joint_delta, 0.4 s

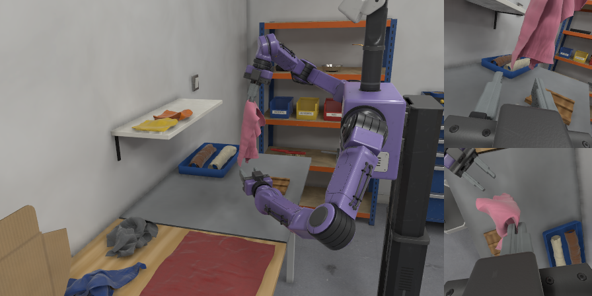R joints 108 39 106 107 -40 -118 26, 465 -78 436, 27 19 -94, 96 -11 26, 2. L joints 18 55 122 118 40 -18 -168, 448 32 184, 52 -85 9, -85 -52 0, 45. Torso joints 805. Base. Camera 148 1323 732, 28 -90 -32, -96 -29 -3

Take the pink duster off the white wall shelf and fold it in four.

R500500500499500500500498 L570495447474477485560500 B500500500
